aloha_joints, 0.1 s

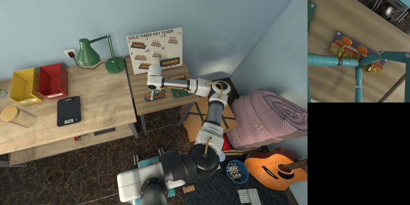R joints 74 43 -88 110 76 -86 -22, 545 -153 33, 0 0 -100, 0 100 0, 6, tips 0 -7 165, 9 5 166, -9 5 166. Torso joints 430. Base. Camera 39 -22 1052, 40 -10 -91, -24 -97 0
[1.299, 0.743, -1.528, 1.918, 1.319, -1.507, -0.392, 0.03, 0.000, -0.007, 0.165, 0.009, 0.005, 0.166, -0.009, 0.005, 0.166, 0.430, 0.000, 0.000, 0.000]

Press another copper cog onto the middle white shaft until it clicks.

[1.302, 0.745, -1.525, 1.922, 1.326, -1.513, -0.391, 0.00, 0.000, 0.002, 0.160, -0.002, -0.001, 0.160, 0.002, -0.002, 0.160, 0.430, 0.000, 0.000, 0.000]
